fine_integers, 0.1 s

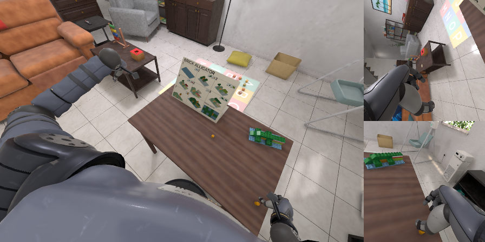R 261 -338 69, 30 18 -94, 56 -83 2, 25, tips 15 19 125, 15 74 125, 6 44 74, -10 40 66, -21 39 60. L 513 560 302, -11 57 -82, -98 -19 0, 34, tips 15 -13 124, 15 -80 125, 6 -44 74, -10 -40 66, -21 -39 59. Base. Camera 115 26 731, 50 20 -84, 37 -93 0
26141,-33790,6889,-28776,-8804,-5333,2452,1482,1927,12455,1514,7399,12546,648,4359,7416,-977,4024,6603,-2139,3917,5991,51281,56047,30155,-20631,17022,6533,3373,1481,-1295,12434,1489,-7963,12544,650,-4373,7392,-961,-3984,6602,-2103,-3922,5933,0,0,0

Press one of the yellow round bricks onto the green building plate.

23754,-33065,5676,-29285,-6896,-5644,2459,1475,1917,12453,1499,7375,12549,643,4331,7448,-981,3993,6623,-2069,3881,5934,51278,56071,30117,-20632,17024,6531,3368,1488,-1304,12436,1493,-7968,12542,651,-4374,7402,-966,-3976,6602,-2160,-3923,5966,0,-1,2
